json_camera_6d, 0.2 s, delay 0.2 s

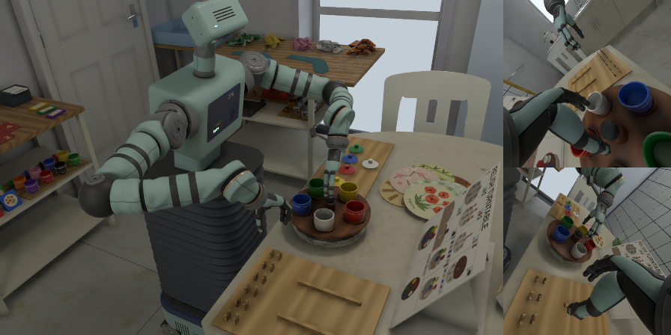R 52 141 1078, 7 84 53, 86 -32 40, 52, tips 13 7 105, 20 72 105, 5 72 105. L 230 55 1268, 8 84 53, 25 -53 81, 68, tips 13 1 105, 20 -80 106, 5 -79 105. Base. Camera 1637, -7 -84 -53
{"right": {"position": [0.052, 0.141, 1.078], "rotation": [-0.508, -0.431, 0.745, 0.858, -0.322, 0.399], "gripper": 0.052, "thumb": [0.013, 0.007, 0.105], "index": [0.020, 0.072, 0.105], "middle": [0.005, 0.072, 0.105]}, "left": {"position": [0.230, 0.055, 1.268], "rotation": [-0.966, -0.070, 0.251, 0.248, -0.534, 0.808], "gripper": 0.068, "thumb": [0.013, 0.001, 0.105], "index": [0.020, -0.080, 0.106], "middle": [0.005, -0.079, 0.105]}, "base": [0.000, 0.000, 0.000]}

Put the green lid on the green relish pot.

{"right": {"position": [0.052, 0.141, 1.078], "rotation": [-0.508, -0.431, 0.746, 0.859, -0.322, 0.399], "gripper": 0.052, "thumb": [0.013, 0.007, 0.105], "index": [0.020, 0.071, 0.105], "middle": [0.005, 0.072, 0.105]}, "left": {"position": [0.267, 0.017, 1.353], "rotation": [-0.987, -0.015, 0.159, 0.142, -0.541, 0.829], "gripper": 0.068, "thumb": [0.013, 0.001, 0.105], "index": [0.020, -0.079, 0.106], "middle": [0.005, -0.080, 0.105]}, "base": [0.000, 0.000, 0.000]}
